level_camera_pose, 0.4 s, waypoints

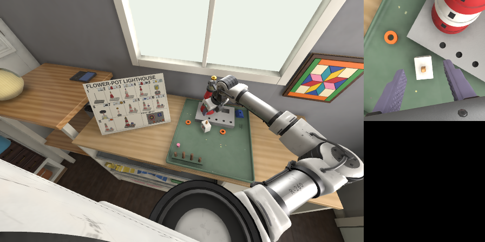R 147 539 503, -13 95 28, 88 -3 48, 54. Base. Camera 696, 0 78 63, 100 0 0
R537635376487595528588497548054 B500500500

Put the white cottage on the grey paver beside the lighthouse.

R536652374489594532593498538054
